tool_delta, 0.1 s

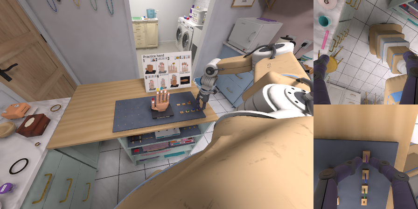R 306 570 487, 7 100 1, 18 -1 -98, 10, tips 0 -14 146, 0 13 147. L -416 198 -52, 0 100 0, 76 0 65, 126, tips 0 75 146, 0 -74 147. Base. Head -40 48. Camera 614, 0 74 67, 100 0 0

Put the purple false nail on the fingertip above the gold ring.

R499500507500500500492t500504500i500495500 L500500500 B500500500
